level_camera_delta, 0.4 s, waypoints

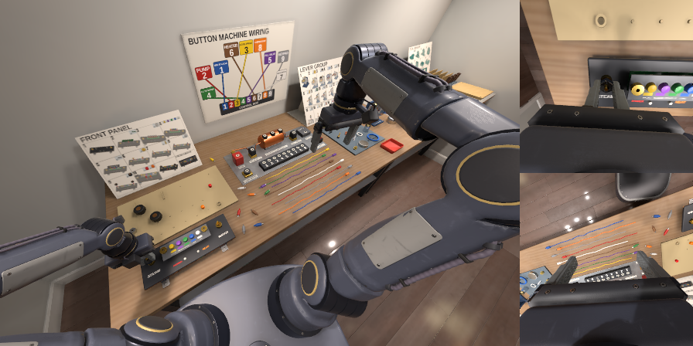R 222 349 424, 0 100 0, -95 0 -31, 110. L -382 635 164, 0 100 0, 88 0 47, 21. Base. Camera 704, 0 75 66, 100 0 0

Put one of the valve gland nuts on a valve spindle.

R501500500500500500500 L500499500500500500512 B500500500
